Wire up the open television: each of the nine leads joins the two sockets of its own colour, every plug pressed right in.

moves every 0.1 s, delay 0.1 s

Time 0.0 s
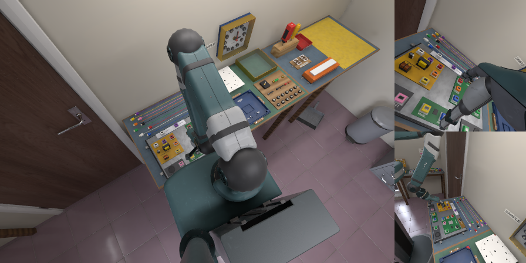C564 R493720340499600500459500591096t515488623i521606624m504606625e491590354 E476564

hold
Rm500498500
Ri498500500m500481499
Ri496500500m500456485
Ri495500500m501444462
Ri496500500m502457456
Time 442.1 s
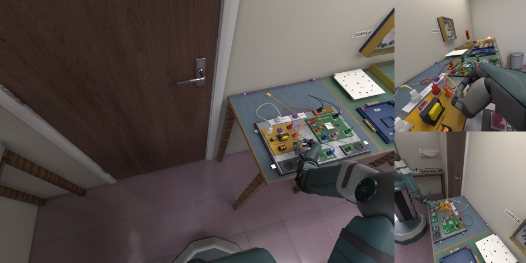C558 R608678348482557580596491528000t520539605i520548606m507544567e574573264 E577558

R500505499t497492502i498514503m499500508
R501501499t497491503i498515504
R500498498t496490503i498513503m500499504
R500494496t496492503i499507502m500500501
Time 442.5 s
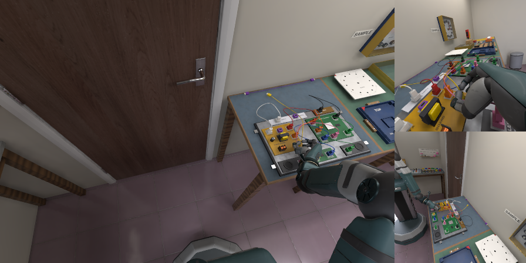C558 R608678347482558579596492528002t520535605i518559607m506544573e573572263 E577558

R500488491500501500500i499500500
R496482490500500500500t500498500i500499499
R486480492499498500500t501501499i500499499
R471482499497495500500
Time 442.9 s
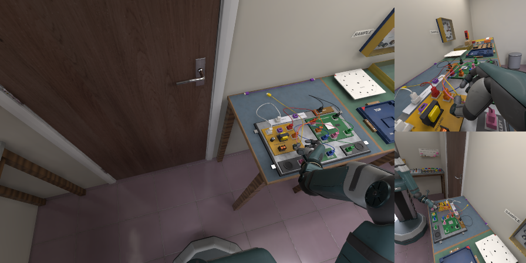C558 R607673344483558579596492527012t516528607i517565608m506543574e572568260 E577558

R455487509495491500500
R443491518494488499500
R437493523494486499500
R434494525494485499500
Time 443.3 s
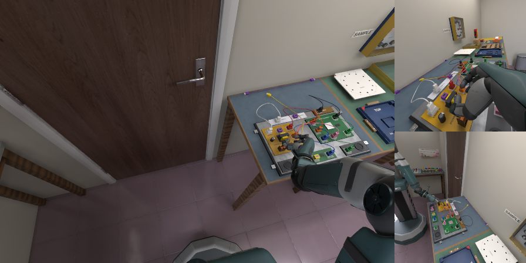C558 R587667347472564572591493541011t517529606i517565608m506543574e560559259 E577558

R433494525493485499500
R432494525493485498500
R432494525494485498500
R435494524494486498500
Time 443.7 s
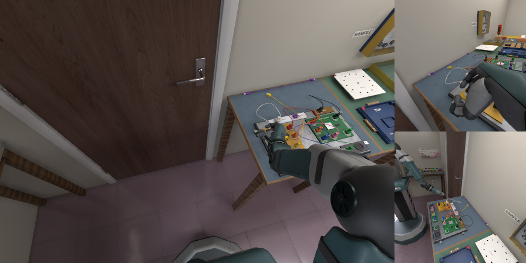C558 R562665356461570559581496558011t517529606i517565608m506543574e551558260 E577558

R440495522495487498500
R450496518496490499500
R464497512497493499500
R480498507
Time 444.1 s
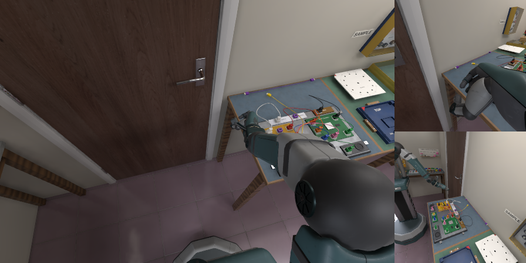C558 R538663365453576546569499572011t517529606i517565608m506543574e541558262 E577558

R491499502500498500500
hold
R499500500500500500500
hold
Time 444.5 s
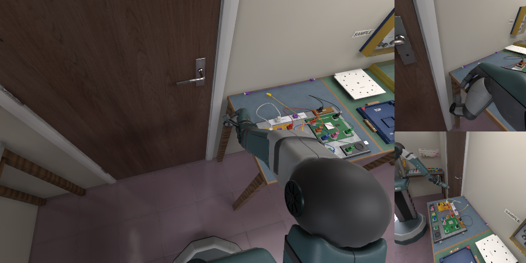C558 R532663366452576543566499575011t517529606i517565608m506543574e539559262 E577558

hold
B503500502
B512500507
B525500515
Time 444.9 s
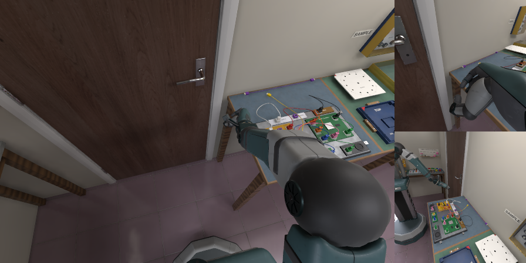C558 R532663367452576543566499575011t517529606i517565608m506543574e539559262 E577558

B539501523
B550501530
R500500500 B557502534
B561502536
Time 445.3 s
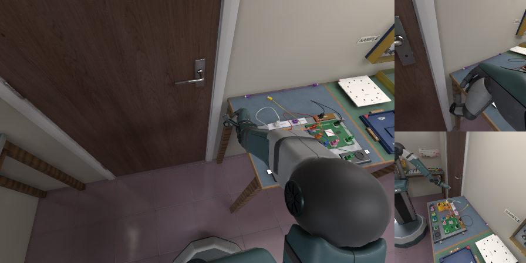C558 R532663367452576543566499575011t517529606i517565608m506543574e539559263 E577558

B564502537
B563502535
B558502534
B550501529
